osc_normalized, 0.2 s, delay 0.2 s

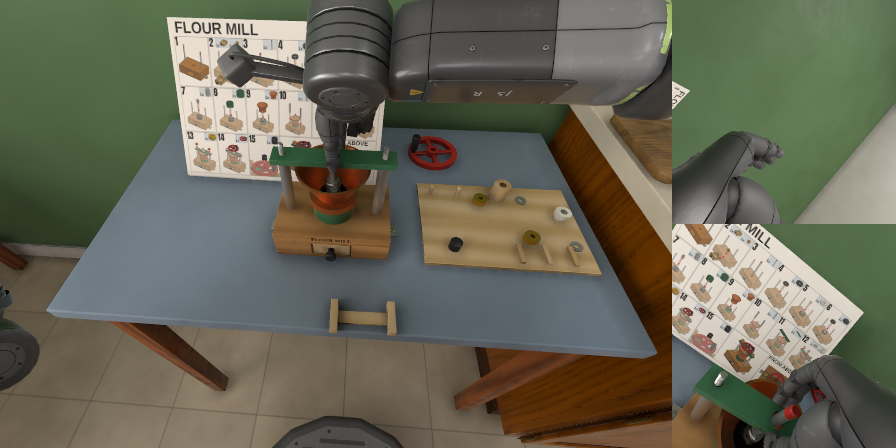R 506 35 985, 3 4 -100, 100 -2 3, 26, tips 15 24 124, 23 65 126, 7 66 125, -10 43 56, -22 42 51. L 309 442 1122, 0 0 100, -97 -26 0, 96, tips 15 11 123, 21 -104 125, 4 -105 125, -12 -105 122, -28 -103 103. Base. Head 4 45. Camera 132 7 1292, 62 4 -79, 6 -100 -1

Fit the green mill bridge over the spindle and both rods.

[0.000, 0.000, 0.000, 0.000, 0.000, 0.000, 0.37, 0.005, -0.014, 0.001, 0.001, 0.021, 0.001, 0.001, 0.021, 0.001, 0.000, 0.000, 0.000, 0.000, 0.000, 0.000, 0.000, 0.000, 0.000, 0.000, 0.000, 0.000, -1.00, 0.000, 0.000, 0.000, 0.000, 0.000, 0.000, 0.000, 0.000, 0.000, 0.000, 0.000, 0.000, 0.000, 0.000, 0.000, 0.000, 0.000, 0.000, 0.000, 0.000]
